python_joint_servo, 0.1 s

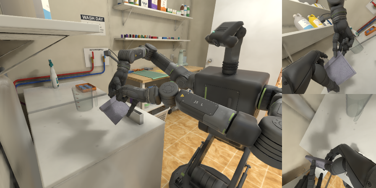R joints -1 119 20 110 -63 54 -57, 514 -309 173, 41 75 -52, 27 -64 -72, 9, tips 15 34 124, 23 59 126, 6 58 125, -10 43 56, -22 41 51. L joints 99 5 -81 91 32 -34 51, 535 -249 160, 41 -55 -73, -33 65 -68, 73, tips 15 13 123, 15 -105 124, 6 -45 63, -10 -43 56, -22 -42 51. Torso joints 172. Camera 821 221 405, -62 -71 -34, -76 66 0
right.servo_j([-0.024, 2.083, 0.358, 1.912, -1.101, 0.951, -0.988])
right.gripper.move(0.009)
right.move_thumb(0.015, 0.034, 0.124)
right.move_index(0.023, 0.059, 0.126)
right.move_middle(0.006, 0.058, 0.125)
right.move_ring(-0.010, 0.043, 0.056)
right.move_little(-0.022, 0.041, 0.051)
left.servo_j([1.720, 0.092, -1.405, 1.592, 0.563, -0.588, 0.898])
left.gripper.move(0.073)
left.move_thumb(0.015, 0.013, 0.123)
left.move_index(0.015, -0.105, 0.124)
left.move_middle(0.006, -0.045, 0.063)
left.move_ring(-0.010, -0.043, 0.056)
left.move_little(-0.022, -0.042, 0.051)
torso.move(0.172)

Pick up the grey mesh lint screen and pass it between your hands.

right.servo_j([0.032, 2.014, 0.338, 1.940, -1.148, 0.961, -1.076])
right.gripper.move(0.000)
right.move_thumb(0.016, 0.051, 0.119)
right.move_index(0.022, 0.049, 0.123)
right.move_middle(0.005, 0.051, 0.122)
right.move_ring(-0.010, 0.044, 0.055)
right.move_little(-0.021, 0.040, 0.052)
left.servo_j([1.791, 0.160, -1.393, 1.679, 0.639, -0.623, 0.905])
left.move_middle(0.006, -0.044, 0.071)
left.move_ring(-0.010, -0.041, 0.060)
left.move_little(-0.021, -0.039, 0.055)
